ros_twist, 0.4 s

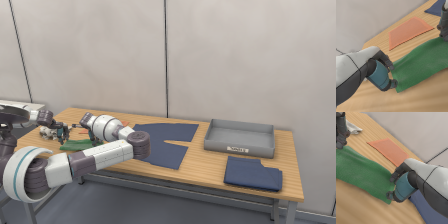R 752 -93 848, 3 0 -100, 99 17 3, 36, tips 21 30 154, 30 86 155, 5 87 155. L 717 139 853, 3 0 -100, -98 -17 -3, 36, tips 21 -30 153, 30 -86 154, 6 -87 154. Base. Camera -722 -1092 1799, 87 29 -40, 31 -95 -2

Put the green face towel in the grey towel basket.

right_twist: {linear: {x: -0.008, y: -0.001, z: -0.043}, angular: {x: 0.00, y: 0.00, z: 0.01}}
right_gripper: {position: 0.036}
right_thumb: {thumb_x: 0.000, thumb_y: 0.000, thumb_z: 0.000}
right_index: {index_x: 0.000, index_y: 0.000, index_z: 0.000}
right_middle: {middle_x: 0.000, middle_y: 0.000, middle_z: 0.000}
left_twist: {linear: {x: -0.017, y: -0.002, z: -0.051}, angular: {x: 0.00, y: -0.01, z: 0.00}}
left_gripper: {position: 0.036}
left_thumb: {thumb_x: 0.000, thumb_y: 0.000, thumb_z: 0.000}
left_index: {index_x: 0.000, index_y: 0.000, index_z: 0.000}
left_middle: {middle_x: 0.000, middle_y: 0.000, middle_z: 0.000}
cmd_vel: {linear: {x: 0.000, y: 0.000}, angular: {z: 0.000}}
